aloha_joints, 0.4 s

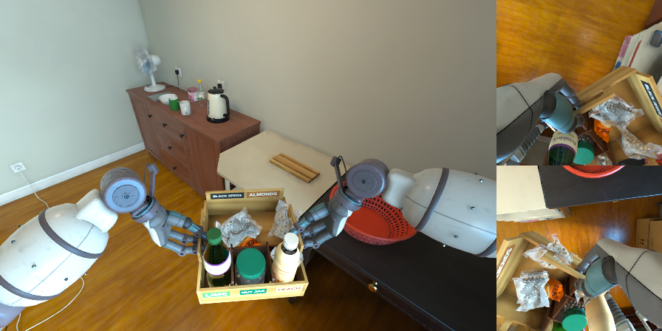R joints 79 51 -80 111 93 -71 132, 573 -65 1003, -21 85 -48, 9 -47 -88, 4, tips 20 52 151, 29 75 154, 5 78 154. L joints 25 49 -14 126 72 -94 145, 518 197 1007, 19 -86 -47, 11 -46 88, 6, tips 20 -49 152, 28 -74 153, 4 -76 153. Torso joints 546. Base. Head 8 36. Camera 146 13 1541, 80 11 -59, 14 -99 0
[0.433, 0.848, -0.248, 2.202, 1.261, -1.647, 2.537, 0.05, 0.020, -0.049, 0.152, 0.028, -0.074, 0.153, 0.004, -0.076, 0.153, 1.382, 0.894, -1.391, 1.933, 1.620, -1.247, 2.310, 0.03, 0.020, 0.052, 0.151, 0.029, 0.075, 0.154, 0.005, 0.078, 0.154, 0.546, 0.000, 0.000, 0.000, 0.141, 0.627]

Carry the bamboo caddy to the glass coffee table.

[0.426, 0.854, -0.237, 2.205, 1.271, -1.646, 2.538, 0.00, 0.023, -0.072, 0.143, 0.029, -0.053, 0.144, 0.006, -0.063, 0.147, 1.383, 0.903, -1.386, 1.930, 1.635, -1.250, 2.305, 0.00, 0.026, 0.078, 0.140, 0.029, 0.054, 0.145, 0.005, 0.065, 0.149, 0.547, 0.001, 0.000, 0.004, 0.141, 0.627]
